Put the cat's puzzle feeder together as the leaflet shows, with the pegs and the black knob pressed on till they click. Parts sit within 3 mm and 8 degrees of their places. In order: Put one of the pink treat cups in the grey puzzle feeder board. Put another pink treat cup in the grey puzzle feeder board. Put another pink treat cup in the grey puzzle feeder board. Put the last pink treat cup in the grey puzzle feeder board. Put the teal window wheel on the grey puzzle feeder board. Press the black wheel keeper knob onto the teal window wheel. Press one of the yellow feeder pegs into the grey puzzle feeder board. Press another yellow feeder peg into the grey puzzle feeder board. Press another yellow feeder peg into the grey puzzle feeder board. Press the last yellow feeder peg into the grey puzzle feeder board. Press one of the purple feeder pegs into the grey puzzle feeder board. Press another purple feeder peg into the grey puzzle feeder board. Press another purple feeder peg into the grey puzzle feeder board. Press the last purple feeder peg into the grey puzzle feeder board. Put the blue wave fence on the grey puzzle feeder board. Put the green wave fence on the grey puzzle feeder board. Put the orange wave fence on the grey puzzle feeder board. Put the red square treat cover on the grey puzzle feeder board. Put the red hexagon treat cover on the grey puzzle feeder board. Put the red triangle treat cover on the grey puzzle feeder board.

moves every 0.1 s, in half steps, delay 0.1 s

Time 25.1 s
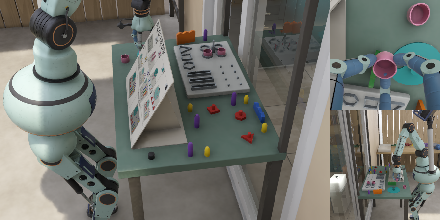C538 R473714630498600496517504598030t500477646i520511646m481512646e445578597

R598494540501468497500
R599496536501468497500
R600498538501468497500
R600496538501468497500
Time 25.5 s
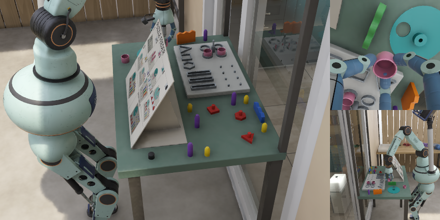C538 R495712638498600497493503600030t500477646i520511646m481512646e453586600

R598496540501468497500
R595494544499470498500
R597492547499470498500
R598494545501470497500i484492492m514490492
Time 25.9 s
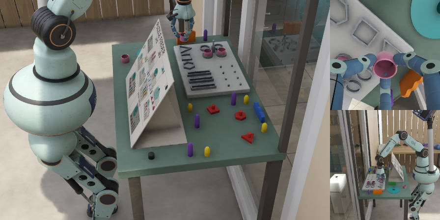C538 R517710647499600496469503595030t500477646i520511646m481512646e463598605

R600500538501468497500
R600510521501466497500
R596520503501468497500
R579532490501472497500
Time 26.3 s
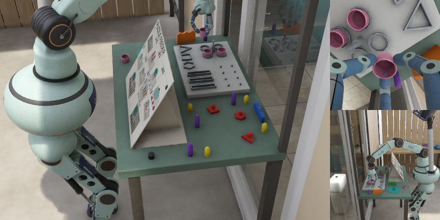C538 R539710654500600496447503584030t500477646i519511646m480511646e473617610

R560542484501478497500
R536540488501486497500
R517532494
R506518498
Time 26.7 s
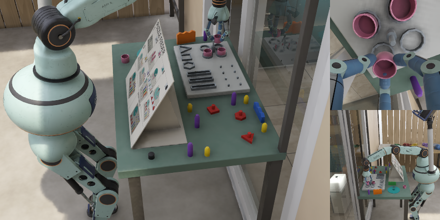C538 R553718652500600497433503574030t500477646i519511646m480511646e480635610

hold
hold
R500506500
R500512500501500497500
